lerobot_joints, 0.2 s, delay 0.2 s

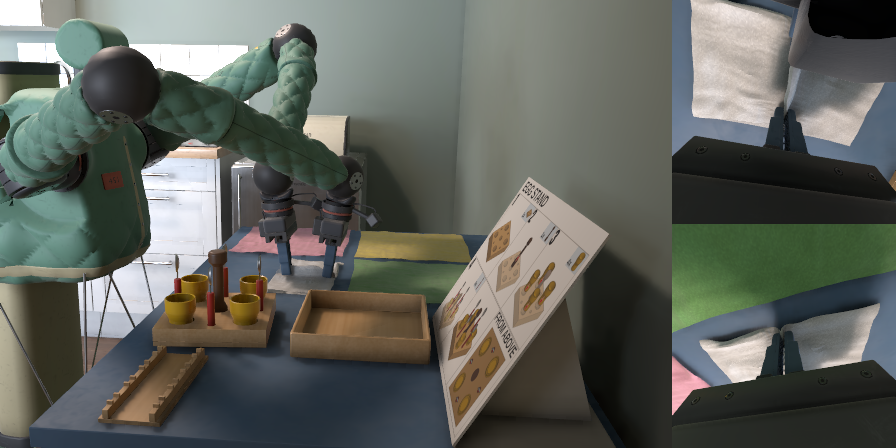R joints 117 37 -125 105 -67 72 51, 741 -169 17, -13 -1 -99, 9 -100 0, 4. L joints 123 2 -124 106 109 -54 95, 650 -177 17, 14 1 -99, 9 -100 0, 4. Torso joints 461. Base. Camera 1048 -1465 419, -21 95 -22, 97 22 2
{"right_j1.pos": 116.5, "right_j2.pos": 36.7, "right_j3.pos": -125.3, "right_j4.pos": 105.0, "right_j5.pos": -67.3, "right_j6.pos": 72.2, "right_j7.pos": 51.2, "right_grip.pos": 4, "left_j1.pos": 123.3, "left_j2.pos": 2.1, "left_j3.pos": -124.3, "left_j4.pos": 106.3, "left_j5.pos": 109.1, "left_j6.pos": -53.8, "left_j7.pos": 95.3, "left_grip.pos": 4, "t1.pos": 460.9, "forward.pos": 0.0, "left.pos": 0.0, "turn_left.pos": 0.0}

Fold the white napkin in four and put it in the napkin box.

{"right_j1.pos": 118.9, "right_j2.pos": 37.2, "right_j3.pos": -123.6, "right_j4.pos": 104.5, "right_j5.pos": -65.0, "right_j6.pos": 75.3, "right_j7.pos": 50.5, "right_grip.pos": 0, "left_j1.pos": 125.8, "left_j2.pos": 3.4, "left_j3.pos": -122.1, "left_j4.pos": 106.1, "left_j5.pos": 111.9, "left_j6.pos": -56.9, "left_j7.pos": 92.9, "left_grip.pos": 0, "t1.pos": 461.2, "forward.pos": 0.1, "left.pos": 0.0, "turn_left.pos": 0.0}
